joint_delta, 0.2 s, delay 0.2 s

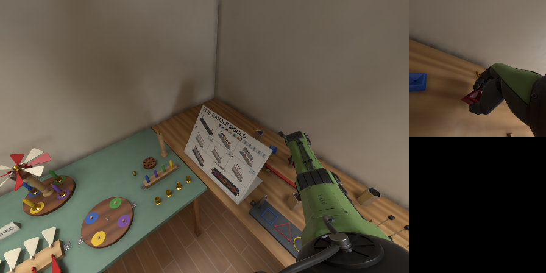R joints 32 43 35 -62 72, 452 -674 841, 0 0 -100, -6 -100 0, 38, tips 15 17 125, 24 66 126, 6 72 125, -10 42 56. Torso joints 770. Base. Camera 127 -31 1530, 67 -27 -69, -37 -93 0

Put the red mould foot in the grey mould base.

R477525615385498485t501511498i499494499m500495498r500500501 B500500500
